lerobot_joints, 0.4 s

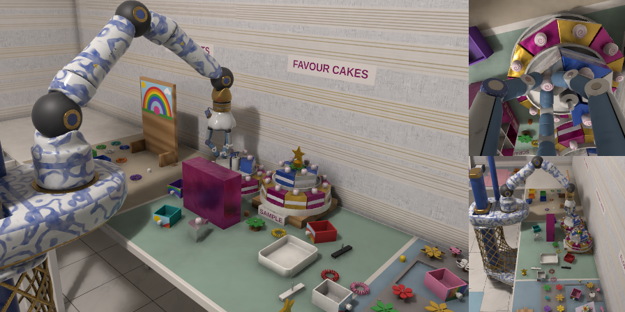R joints -14 45 -26 90 24 50 21, 579 -29 899, 1 0 -100, 75 -66 1, 13, tips 0 -14 146, 13 8 146, -13 7 146. Torso joints 557. Base. Camera -321 -969 1391, 67 65 -36, 70 -71 2
{"j1.pos": -14.5, "j2.pos": 45.1, "j3.pos": -26.1, "j4.pos": 90.2, "j5.pos": 24.4, "j6.pos": 49.7, "j7.pos": 20.6, "grip.pos": 9, "thumb_x.pos": 0.0, "thumb_y.pos": -14.3, "thumb_z.pos": 145.7, "index_x.pos": 13.2, "index_y.pos": 7.5, "index_z.pos": 145.8, "middle_x.pos": -12.6, "middle_y.pos": 7.1, "middle_z.pos": 145.9, "t1.pos": 557.0, "forward.pos": 0.0, "left.pos": 0.0, "turn_left.pos": 0.0}

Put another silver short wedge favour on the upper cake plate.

{"j1.pos": -14.5, "j2.pos": 44.9, "j3.pos": -26.1, "j4.pos": 90.4, "j5.pos": 24.3, "j6.pos": 49.6, "j7.pos": 20.6, "grip.pos": 14, "thumb_x.pos": 0.0, "thumb_y.pos": -18.0, "thumb_z.pos": 145.9, "index_x.pos": 16.5, "index_y.pos": 9.0, "index_z.pos": 145.9, "middle_x.pos": -16.1, "middle_y.pos": 8.7, "middle_z.pos": 146.0, "t1.pos": 557.0, "forward.pos": 0.0, "left.pos": 0.2, "turn_left.pos": 0.0}
